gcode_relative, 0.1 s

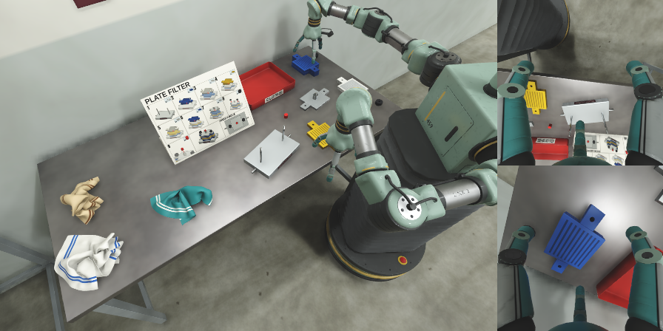R 391 -723 106, 0 0 -100, 82 58 0, 142, tips 0 -82 147, 71 41 147, -71 41 147. L 445 58 210, 0 0 -100, 36 93 0, 142, tips 0 82 147, 71 -41 147, -71 -41 147. Base. Camera 705 561 913, 3 -57 -82, -100 2 -5

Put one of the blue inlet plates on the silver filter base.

T1 G91 G1 X0.2 Y-5.0 Z-0.4 A-0.1 B0.0 C-0.2 S142.1
T2 G91 G1 X0.0 Y-0.9 Z-0.9 A0.2 B0.4 C1.4 S142.1
